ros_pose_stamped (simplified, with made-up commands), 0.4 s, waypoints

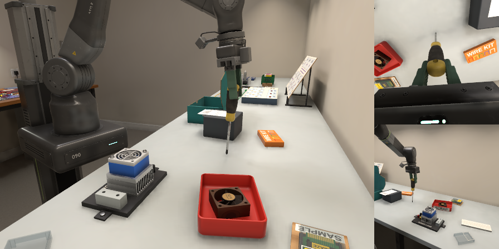R 552 198 981, 13 2 -99, -19 98 -1, 31. Camera 853 -383 1089, -60 75 -29, 78 62 -1
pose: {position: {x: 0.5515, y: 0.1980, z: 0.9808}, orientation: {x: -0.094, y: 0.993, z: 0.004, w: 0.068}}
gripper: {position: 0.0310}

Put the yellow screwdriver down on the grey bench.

pose: {position: {x: 0.5891, y: 0.2056, z: 0.9728}, orientation: {x: -0.094, y: 0.995, z: -0.003, w: -0.040}}
gripper: {position: 0.0290}
